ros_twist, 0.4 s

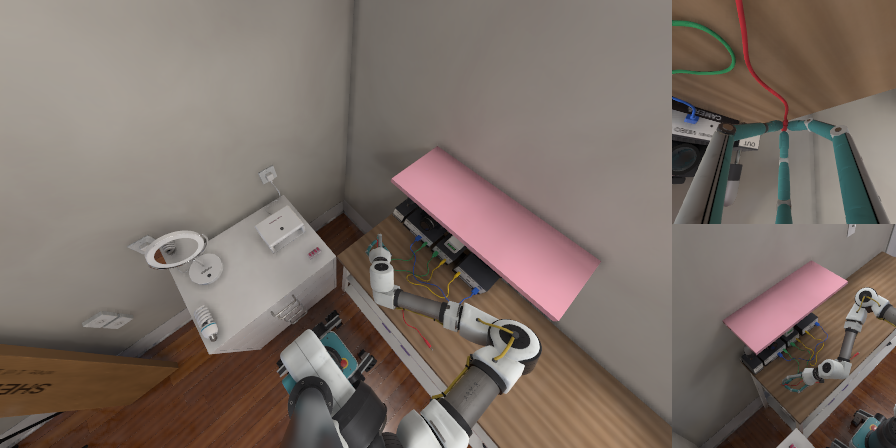R 537 230 815, 58 47 -67, -36 88 31, 9, tips 0 -8 198, 8 8 199, -11 7 200. Base. Camera 129 45 1759, 30 36 -88, 76 -65 0

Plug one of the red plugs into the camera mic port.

twist: {linear: {x: 0.097, y: -0.014, z: -0.006}, angular: {x: -0.01, y: 0.00, z: -0.72}}
gripper: {position: 0.000}
thumb: {thumb_x: 0.000, thumb_y: 0.000, thumb_z: 0.000}
index: {index_x: 0.000, index_y: 0.000, index_z: 0.000}
middle: {middle_x: 0.000, middle_y: 0.000, middle_z: 0.000}
cmd_vel: {linear: {x: 0.000, y: 0.000}, angular: {z: 0.000}}
